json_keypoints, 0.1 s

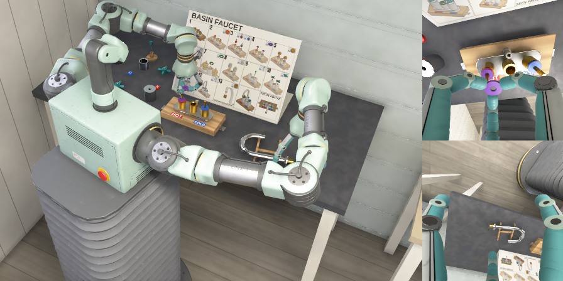R 376 -455 1107, 0 0 -100, 0 100 0, 142, tips 0 -82 147, 71 41 147, -71 41 147. L 514 111 969, 0 1 -100, 53 -85 -1, 21, tips 0 20 132, 16 -9 132, -15 -9 132. Base. Camera -656 -847 2205, 58 41 -71, 60 -80 3
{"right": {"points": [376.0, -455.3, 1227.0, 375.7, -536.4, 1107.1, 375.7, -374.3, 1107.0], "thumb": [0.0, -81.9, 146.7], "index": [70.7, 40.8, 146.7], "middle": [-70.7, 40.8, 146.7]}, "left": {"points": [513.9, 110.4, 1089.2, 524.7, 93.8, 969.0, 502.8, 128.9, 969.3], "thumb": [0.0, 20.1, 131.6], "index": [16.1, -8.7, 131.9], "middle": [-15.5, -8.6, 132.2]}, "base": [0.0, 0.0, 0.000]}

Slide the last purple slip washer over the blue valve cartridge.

{"right": {"points": [375.9, -455.5, 1227.0, 375.7, -536.6, 1107.0, 375.7, -374.5, 1106.9], "thumb": [0.0, -81.8, 146.7]}, "left": {"points": [522.4, 39.2, 1093.9, 529.9, 27.9, 973.9, 516.5, 50.8, 973.8], "thumb": [0.0, 17.0, 130.0], "index": [11.1, -6.0, 129.3], "middle": [-10.4, -6.3, 129.8]}, "base": [0.1, 0.2, 0.000]}
